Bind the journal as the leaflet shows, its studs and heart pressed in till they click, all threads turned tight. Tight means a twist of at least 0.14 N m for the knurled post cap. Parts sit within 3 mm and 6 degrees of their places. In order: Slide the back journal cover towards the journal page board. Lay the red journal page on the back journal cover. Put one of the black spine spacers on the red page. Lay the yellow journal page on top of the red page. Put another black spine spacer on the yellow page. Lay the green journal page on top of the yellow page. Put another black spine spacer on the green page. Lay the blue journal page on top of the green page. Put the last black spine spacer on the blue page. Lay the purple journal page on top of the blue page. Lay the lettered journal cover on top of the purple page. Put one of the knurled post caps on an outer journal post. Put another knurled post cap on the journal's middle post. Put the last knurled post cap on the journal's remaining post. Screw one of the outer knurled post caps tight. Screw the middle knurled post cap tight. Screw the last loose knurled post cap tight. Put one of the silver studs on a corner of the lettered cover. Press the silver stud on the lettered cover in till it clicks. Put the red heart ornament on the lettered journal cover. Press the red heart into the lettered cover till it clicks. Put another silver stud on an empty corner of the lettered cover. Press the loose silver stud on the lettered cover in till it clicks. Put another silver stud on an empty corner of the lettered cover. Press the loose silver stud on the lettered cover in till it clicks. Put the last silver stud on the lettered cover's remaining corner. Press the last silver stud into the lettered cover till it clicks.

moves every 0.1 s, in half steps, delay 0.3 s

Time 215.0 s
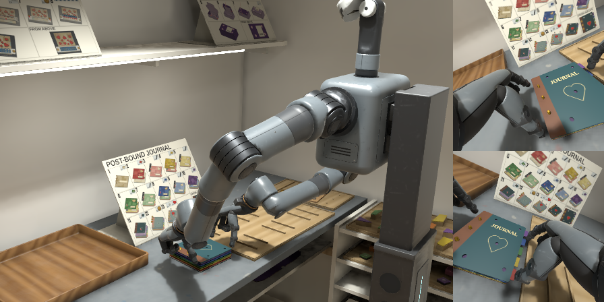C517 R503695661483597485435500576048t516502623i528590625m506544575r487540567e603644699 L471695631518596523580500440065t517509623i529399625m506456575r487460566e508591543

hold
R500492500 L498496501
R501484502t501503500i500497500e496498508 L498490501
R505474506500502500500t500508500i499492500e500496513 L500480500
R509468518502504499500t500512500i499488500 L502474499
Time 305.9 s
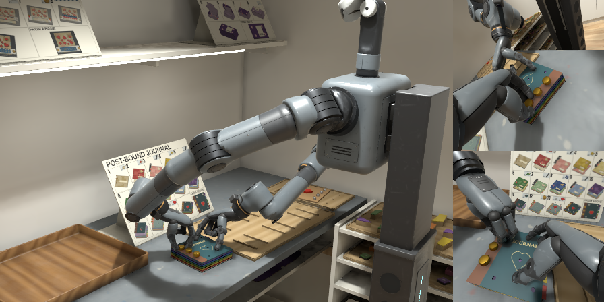C517 R491696652464586464433504574053t520498624i528592625m506544574r487541565e590634710 L471695642504600503422505437015t511468623i525438623m506435623r487460562e495599571

L497510502500378503500i500501501m500498501
L497512502501400502500t502494500m500499501
L497512500500488500500t502500500i500502501
L496512498500572500500t505491498i500501500m500503499r500500499
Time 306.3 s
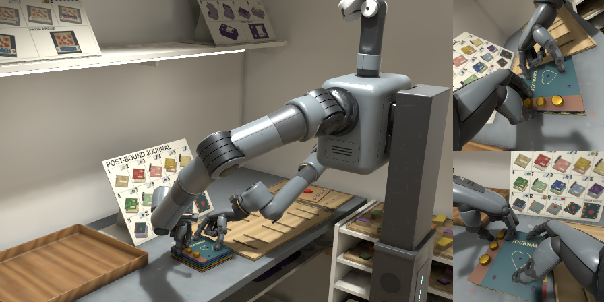C517 R491696652465586463433504574052t520499624i528593625m506544574r487541565e589634710 L472695643500600504500504400023t515472623i525435624m506430624r487460565e500593554

L495512496500610497500t505476492i499508497m500510496r500500497
L496512495500616497500t505465485i499514495m500517494
L496510498499620498500t505467484i499515494m500514494r500500497
L496508501499620498500t503479491i499510497m500508497
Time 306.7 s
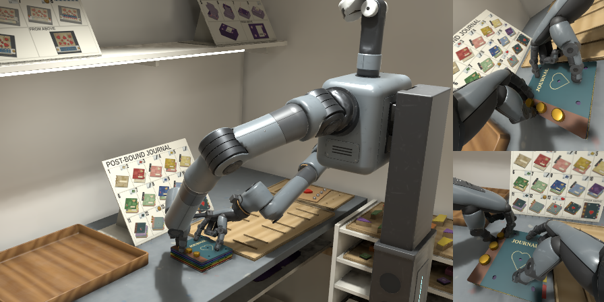C517 R491696652465586463433504574053t520499624i528593625m506544574r487541565e589634710 L471694643499600505503505400021t516471623i525437624m506430624r487460567e501594555

L497508502497620500500t501495498i500502499m500502499r500500501
L498504504498596501500t500503501i500497501m500499500
L500504503498512501500t499503500i500495501m500498500e493494518
L501502502497428500500t498502500i500495501m500497500
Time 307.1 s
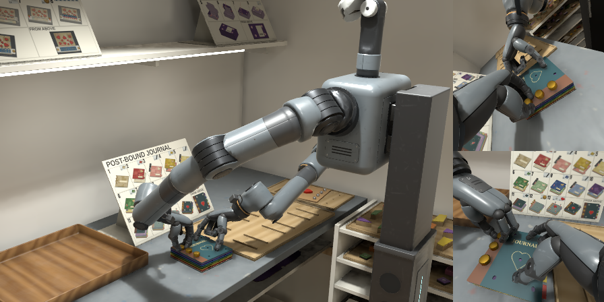C517 R491696652464586464433504574053t520499624i528592625m506544574r487541565e590634710 L471695642505600504418506443009t517463621i525441622m506435622r487460563e494602579

L502504499498388501500m500499500
L499504498501380502500i500496501m500501500
L498506501501378502500i500496501m500502500
L498508504501378502500t501501501i500496502m500496502r500500502
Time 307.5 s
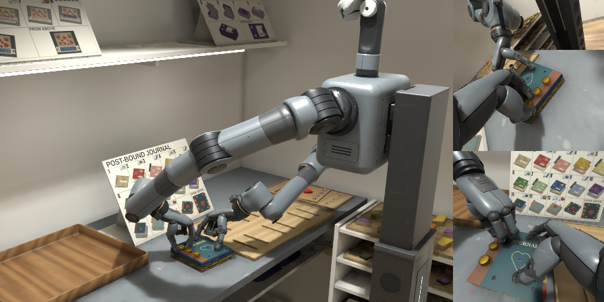C517 R491696652464586464433504574053t520498624i528592625m506544574r487541565e590634710 L471695642504600502422505437016t516468622i525438623m506433622r487460565e495600571

L497510502500378503500t501500502i500498503
L498510501501400502500t502496499i500497501m500500501r500500501
L497512500500484500500t505480493i500504498m500509497r500500498
L494512499499566498500t509466485i499511495m500516493r500500497
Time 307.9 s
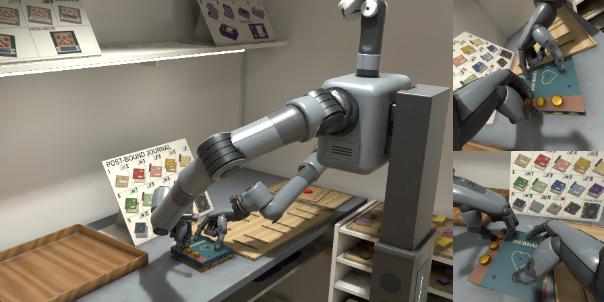C517 R491696652464586463433504574053t520499624i528593625m506544574r487541565e589634710 L472695643500600505500505400018t514469622i525437623m506432623r487460566e500593554

L496510498500608497500t509465484i499514495m500515494r500500497
L498510497500616497500t508468485i499515495r500500497
L499508498500618497500t507471486m500512495r500500497
L500508500499620498500t506478491i499512497m500510497r500500498
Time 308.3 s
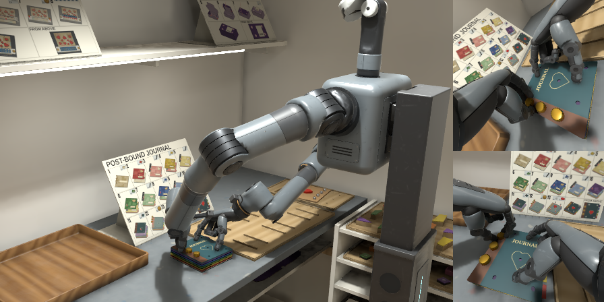C517 R491696652465586463433504574053t520499624i528593625m506544574r487541565e589634710 L471695643499600504505504400012t513465622i525437623m506437622r487460564e501594554

L502508499499620498500t503492498i500504499m500504499r500500501
L500506497497604500500t501500500i500499500m500499500r500500502
L502506496497520500500t501500500i500498500
L503506498498434501500t500500499i500497500m500498499
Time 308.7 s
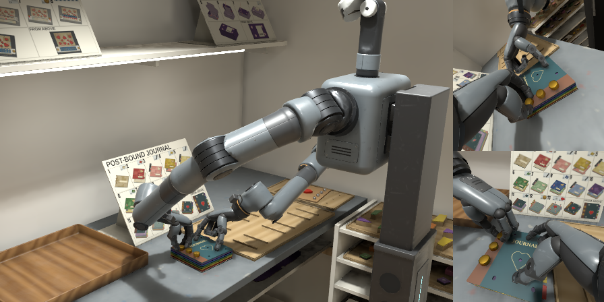C517 R491696652464586464433504574053t519498623i528592625m506544574r487541565e590634710 L470695643504600504419506442010t512464621i525438623m506437623r487460561e494603579

L504506495498390501500t500500499i500497500
L502506496500380500500i500498500e530472384
L500506503500378500500
L498508504500380500500t504503502i500495502m500496502r500500504
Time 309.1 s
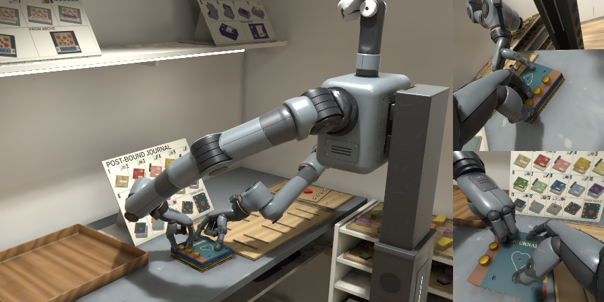C517 R491696652464586464433504574053t520498623i528592625m506544574r487541565e590634710 L471695642503600503421504439015t512467622i525437622m506435622r487460563e496601571

L497508502501388502500t504501502i500501502
L496510501501396502500i500498502
L497512500501444502500t503503501i500500502
L496512498500526500500t506487497i500501500m500505499r500500499
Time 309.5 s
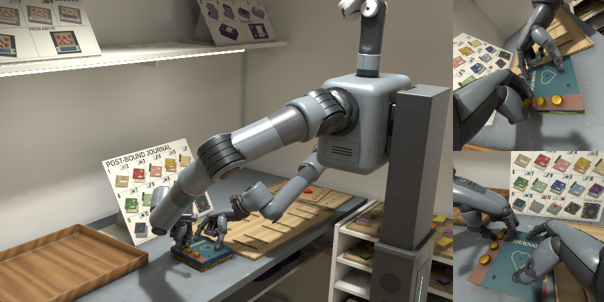C517 R491696652465586463433504574053t520499624i528593625m506544574r487541565e589634710 L472695643501600505496505400018t514468622i525436623m506432623r487460565e501594554

L498512497499584498500t508473490i499508497m500512496r500500497
L498512494499608498500t508462482i499514494m500517493
L498512497500616497500t507467484m500512495r500500497
L497510500499618498500t506469485i499516495m500512495r500500497
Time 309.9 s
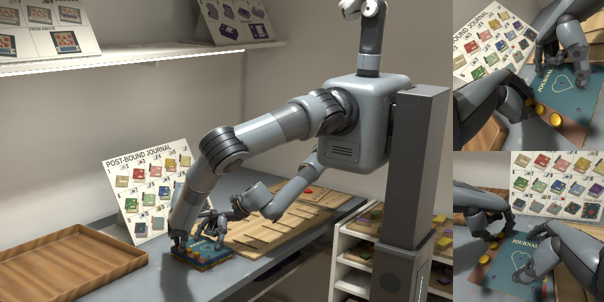C517 R491696652464586463433504574053t520499624i528593625m506544574r487541565e589634710 L471694643499600505509505401019t514469623i525436624m506432624r487460566e501596554

L500510500499606498500t506471486m500513495r500500497
L502508499497562500500r500500497
Lt506471486i499514495m500511495r500500497
Lt506473488i499513496m500510496
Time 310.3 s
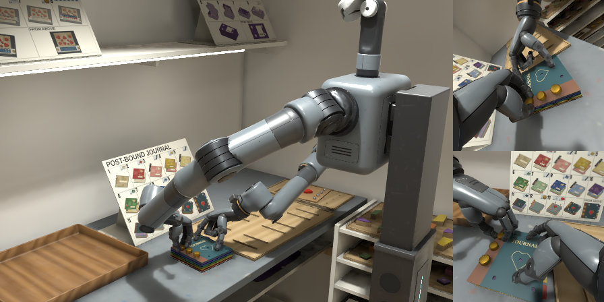C517 R491696652464586463433504574053t519498623i528592625m506544574r487541565e590634710 L471695643503600505432506427010t515463622i525437623m506437622r487459562e496603571

Lt506475489i499512496m500509496r500499497
Lt506476490i499511497m500508497
L505510496499486498500t504484494i499507498m500505498r500500499
L508510497497442500500t501496499i500502500m500501500r500501501e514486442
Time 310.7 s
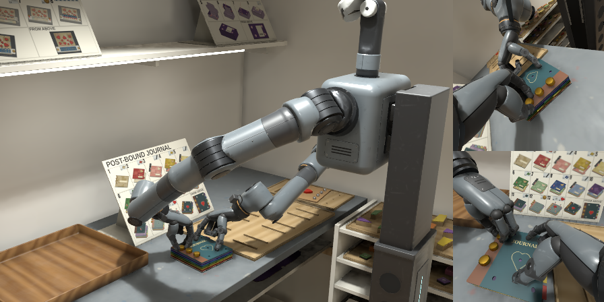C517 R491696652464586464433504574053t519498623i528592625m506544574r487541565e590634710 L470695643504600504421505439010t514464622i525437623m506437622r487459559e495603574

L509508498498402501500t500501500i500499500m500499500r500501502e526474408
L507508500500384503500i500497501m500499500
L503508500500382500500t505494500i500498501m500500501r500500508
L498508501501394502500t505483495i500502500m500507498r500500505
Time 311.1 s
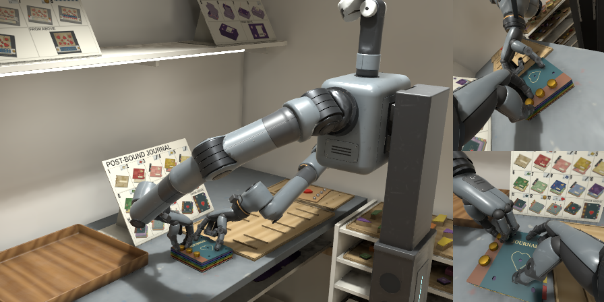C517 R491696652464586463433504574053t519498623i528592625m506544574r487541565e590634710 L471695643504600503433505426011t513465622i525439623m506437623r487459558e496601569

L498510504501408502500t507471489i499510497m500513496r500499501
L500512503500444500500t509467485i499513496m500515494r500500497
L497512500500514500500t511470487i499510496m500512495r500500497
L498512497500568497500t512475491i499507498m500509497r500500497
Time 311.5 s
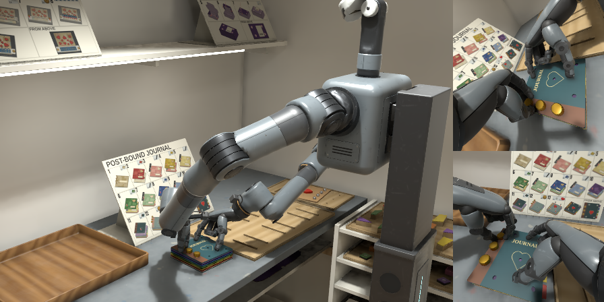C517 R491696652465586463433504574053t519499624i528593625m506544574r487541565e589634710 L472695643499600505516505401013t510467623i525439623m506435624r487460564e501592554

L498512494500596497500t511481494i500504499m500504498
L500512497500612497500t508484495i500505499r500499497e479536561
L502512499499620498500t504486496m500503499
L503512500499620498500t502488496i500505499m500503499
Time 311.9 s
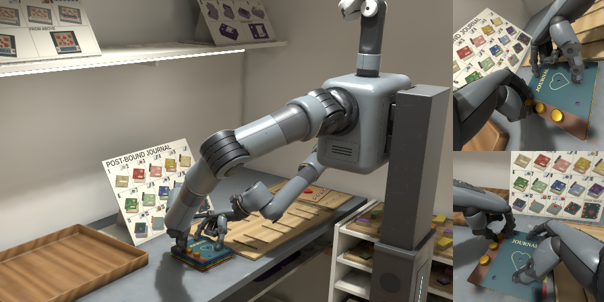C517 R491696652465586463433504574053t519498624i528593625m506544574r487541565e590634710 L472695643500600505498505400010t511464622i525438623m506438623r487459560e501598555

L504510499499620498500t501494499i500502500m500501500r500500501
L503510498497614500500t501499500i500499500m500499500
L503508498497540500500t501499499i500497500m500498500
L503506500497446500500t500499499m500498500
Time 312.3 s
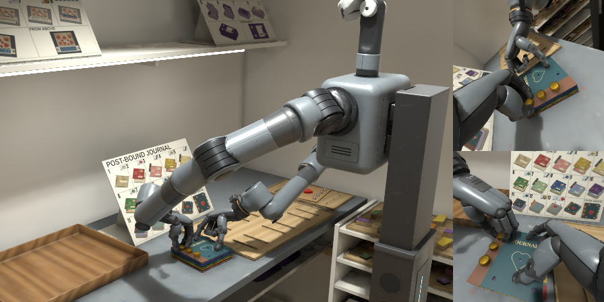C517 R491696652464586463433504574053t519498623i528592625m506544574r487541565e590634710 L471695643504600505422506438011t512466623i525438623m506438623r487459558e495603577

L503506498498394501500t500499499i500496501m500497500
L502506496498382501500t501502499i501493501m500495500r500501501
L500508500500380500500t503506500i501490502m500493501r500501504
L498510504501380502500t504500501i500494502m500496502r500501508
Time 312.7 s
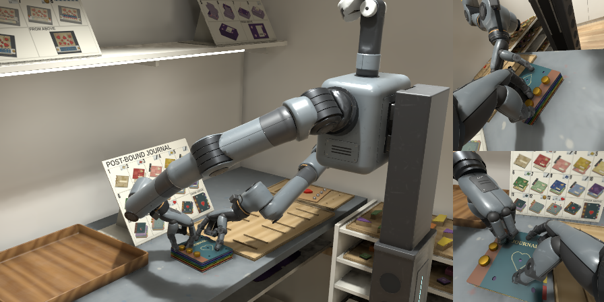C517 R491696652464586463433504574053t519498623i528592625m506544574r487541565e590634710 L472695643504600503419505442017t512469623i525437623m506436623r487459559e496602571

L497512502500390503500t503497501i500499502
L496512501500404503500i500501501m500498501
L497514502500422500500t502500500i500503501
L498516501502478499500i500503501e495492504
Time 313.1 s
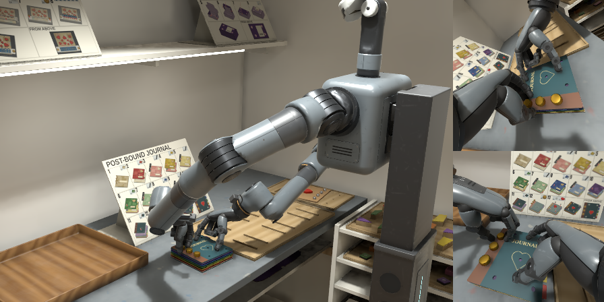C517 R491696652465586463433504574053t519499624i528593625m506544574r487541565e589634710 L473695643501600505482505402024t515473623i525434623m506430624r487460563e501598556

L499514498500542500500t506485496i500503499m500506498r500500499e512536496
L501514494499580498500t508469490i499508497m500513496r500500497e509548508
L499516496499600498500t508458482i499515494m500518493e492544539
L499514498500612497500t507464483i499515494r500500497
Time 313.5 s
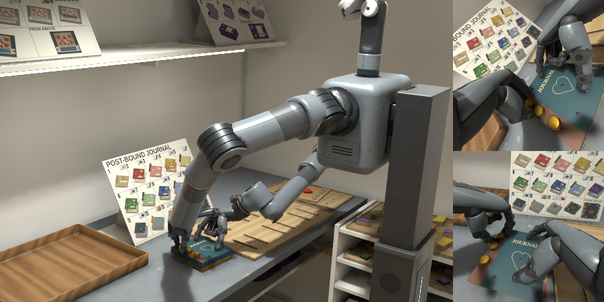C517 R491696652465586463433504574053t519498623i528593625m506544574r487541565e590634710 L472694643498600505524506403024t513474624i525438624m506429624r487460567e501593553

L500512500499618498500t507467484i499516494m500512495r500500497
L501512502499620498500t504478491i499511496m500508497r500500498
L501510502497620500500t502493498i500503499m500503499r500500501
L503508500497598500500t501500500i500499501m500499500r500500502
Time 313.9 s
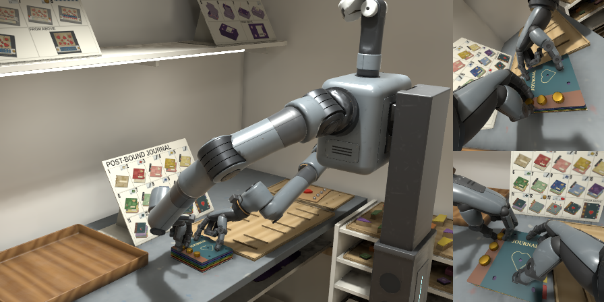C517 R491696652465586463433504574053t519498623i528593625m506544574r487541565e590634710 L471695642502600506451506413010t514464622i525438623m506436622r487460563e497600566

L503508500496514498500t501500500i500497501m500498500
L503506500497428500500t500500499i500496501m500497500
L503508498498388501500t500500499i500495500m500497500
L503508498500380500500i501493501
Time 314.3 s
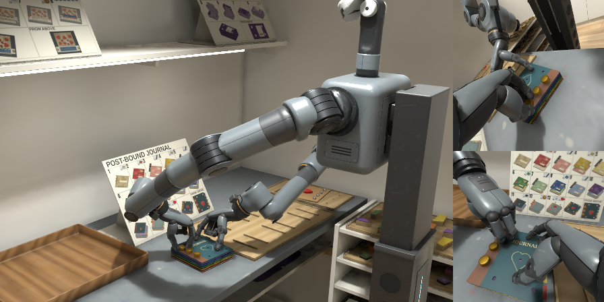C517 R491696652464586463433504574054t519498623i528592625m506544574r487541565e590634710 L471695643505600502405505468014t515468623i525439623m506436622r487460564e494603582

L501508502501378502500i501491501
L498510504500380503500t502499501i500495503m500496502r500500503
L497510502500392503500i500498502
L497512502501404502500
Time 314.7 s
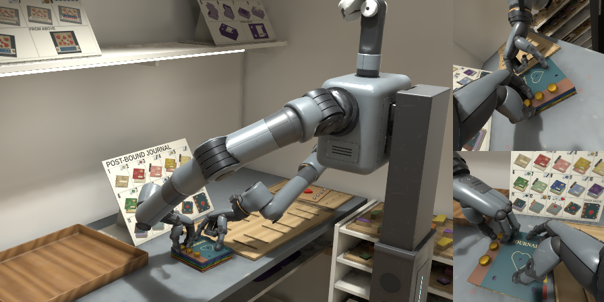C517 R491696652465586464433504574053t519498623i528593625m506544574r487541565e590634710 L472695642503600504447505415016t515468622i525439622m506433622r487460564e498601564

L498514501503442500500t504496499i500497501m500501500
L499514498502516499500t507480494i500504499m500508498r500500498e508518497
L499514498499572498500t509467487i499511497m500515495r500500497e511546504
L499514498499600498500t509463483i499515495m500515494e497550532
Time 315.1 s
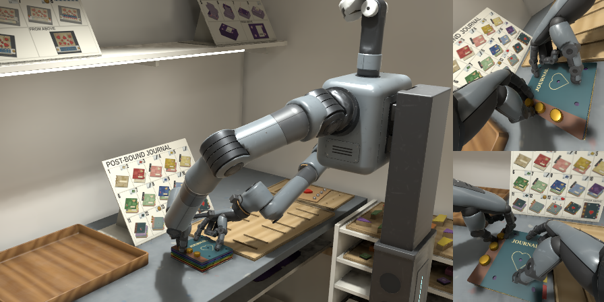C517 R491696652465586463433504574053t519498623i528593625m506544574r487541565e590634710 L472694643498600505528505404020t511470623i525438623m506430624r487460567e500591554

L500514497499612498500t508467485i499516495m500512496r500500497e478544564
L502514499500620497500t507471486m500511496r500500497e467536593
L503512500499620498500t506477491i499512497m500509497r500500498
L503512500497620500500t503490497i500503499m500503499r500500501
